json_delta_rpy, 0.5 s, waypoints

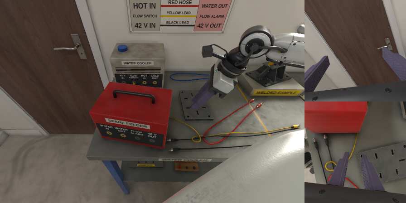R 374 -356 985, 25 21 -94, 65 -76 0, 30. L 423 291 1395, 98 -13 -15, -17 -93 -31, 128. Base. Head -29 46. Camera 140 -39 1365, 61 -34 -72, -48 -87 0

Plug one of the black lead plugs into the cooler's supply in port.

{"right": {"position": {"x": -67.0, "y": 100.3, "z": -89.3}, "rotation": {"roll": 0.6, "pitch": -0.3, "yaw": 29.8}}, "left": {"position": {"x": 0.2, "y": 0.0, "z": -0.1}}}
